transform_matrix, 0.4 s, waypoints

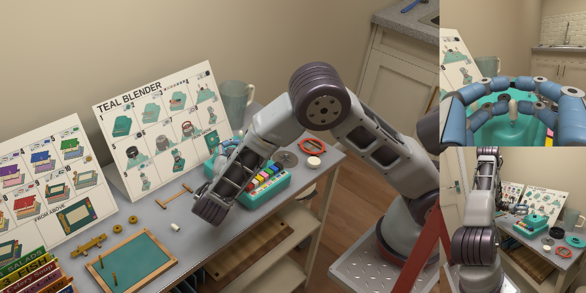R 773 177 154, 46 -89 -1, -89 -46 0, 5, tips 19 -11 130, 18 11 131, -18 12 131, -18 -12 131. Base. Camera 139 881 924, 56 -54 -63, -68 -73 2
matrix: 0.005 -0.890 0.456 0.773 -0.006 -0.456 -0.890 0.177 1.000 0.002 -0.008 0.154; gripper: 0.005; thumb: 0.019 -0.011 0.130; index: 0.018 0.011 0.131; middle: -0.018 0.012 0.131; ring: -0.018 -0.012 0.131
base: 0.000 0.000 0.000

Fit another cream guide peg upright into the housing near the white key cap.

matrix: 0.003 -0.890 0.456 0.774 0.002 -0.456 -0.890 0.179 1.000 0.004 0.001 0.150; thumb: 0.019 -0.010 0.130; middle: -0.018 0.004 0.126; ring: -0.018 -0.003 0.126
